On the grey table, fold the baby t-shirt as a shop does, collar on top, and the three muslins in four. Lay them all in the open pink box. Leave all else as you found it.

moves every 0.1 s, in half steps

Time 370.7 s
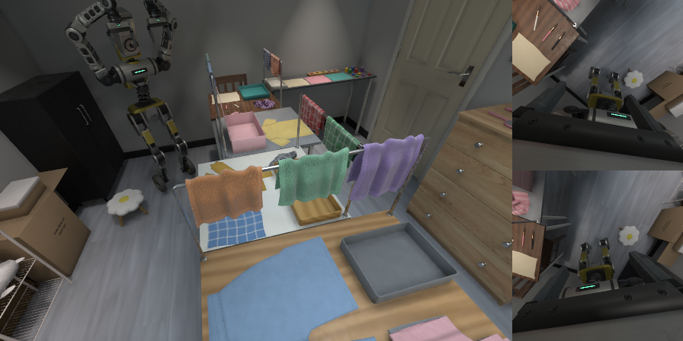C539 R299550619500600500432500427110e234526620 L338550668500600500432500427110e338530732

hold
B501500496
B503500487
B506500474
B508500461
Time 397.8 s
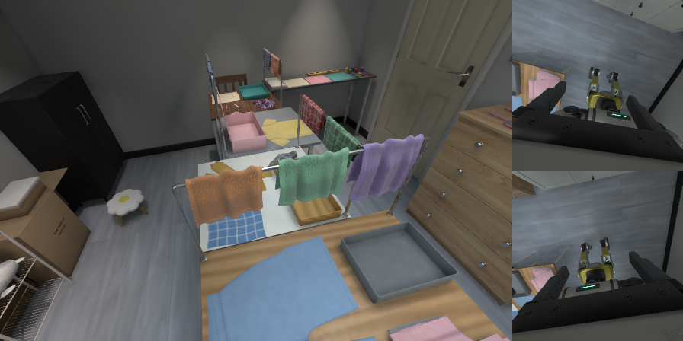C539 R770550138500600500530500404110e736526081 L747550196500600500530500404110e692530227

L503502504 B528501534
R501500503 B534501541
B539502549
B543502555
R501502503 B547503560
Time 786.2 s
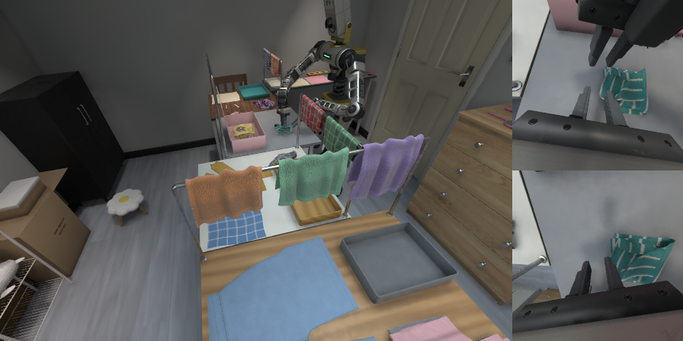C539 R538682592504598480461520590025e561623670 L553684594428570494494503600026e634637540

R505470485483484507500e515536519
R493460492481486511500e520540519
R477452502478488516500e524544523
R459450519478494520500e528546528
R442450540481500524500e532546530
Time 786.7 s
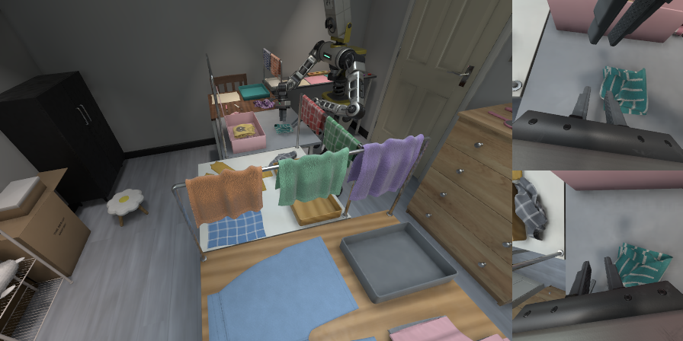C539 R534670591495592461447530579025e566634677 L553684594428570494494503600026e634637540

R427452564486508527500e536546531
R418458591492516529500e537546532
R414466618497522528500e539544533
R418474640504528527500e542540532
R429482653510530525500e540536531
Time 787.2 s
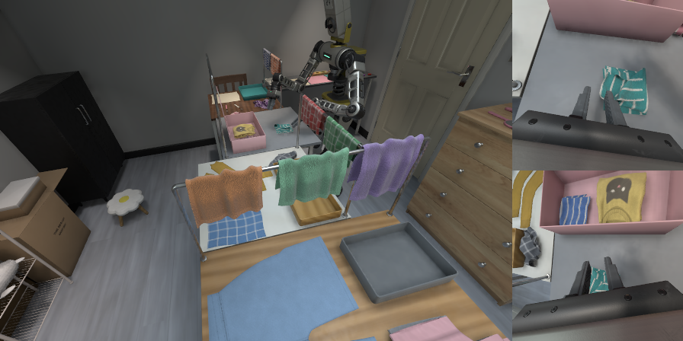C539 R512659619465585459453522586025e577646686 L553684595428570494494503600026e634637540

R445490658514530521500e539530529
R463494654517530515500e537524525
R477496639517528511500e531520523
R487498614514524507500e525516517
R495500585511518505500e521510513
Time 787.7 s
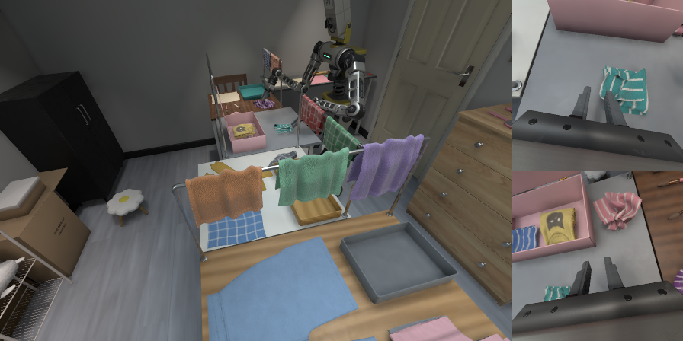C539 R502657659446582483475504597025e586653693 L553684594428570494494503600026e634637540

R499500551507510504500e513506509
R501498521504504502500
hold
hold
hold
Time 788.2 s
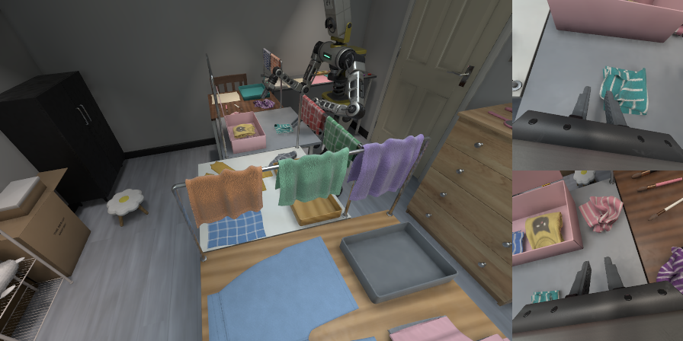C539 R502657666444582488480500598025e588653694 L553684594428570494494503600026e634637540

hold
hold
hold
R499502497
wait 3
Le513510509
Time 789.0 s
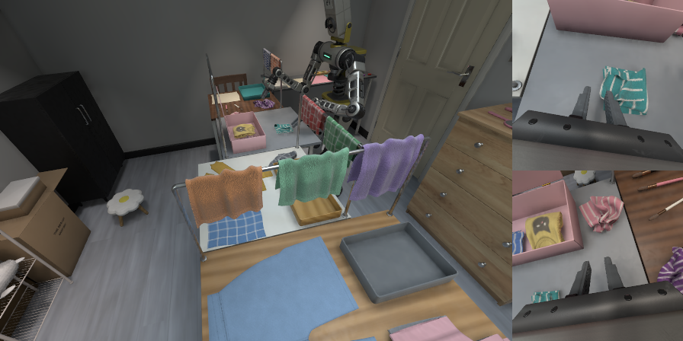C539 R502657665444582488480500598025e588653694 L553684594428570494494503600026e634637540

Le533526523
Le547534535
Le550536543
Le550534548
Le549534554
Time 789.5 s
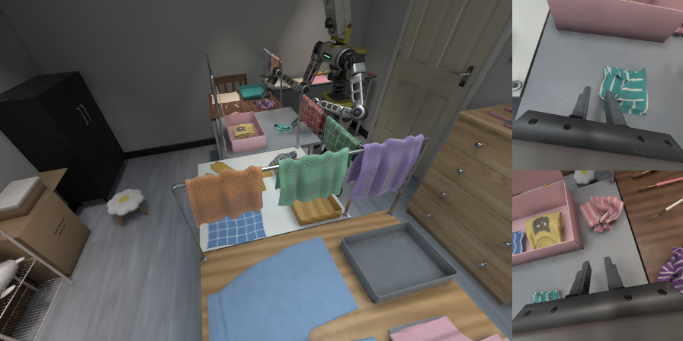C539 R502657665444582488480500598025e588653694 L553684595429570494494503600026e646645549

Le548532560
Le545530566
L500498500e542528573
Le539524578
Le534520582
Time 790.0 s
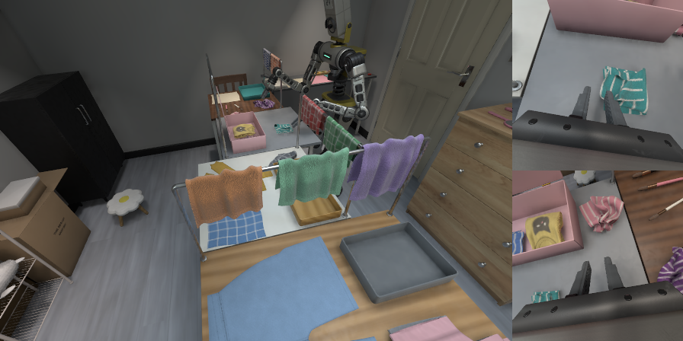C539 R502657665444582488480500598025e588653694 L553684594429570494494503600026e658653568

Le530516587
Le522512576
hold
L500500500
hold
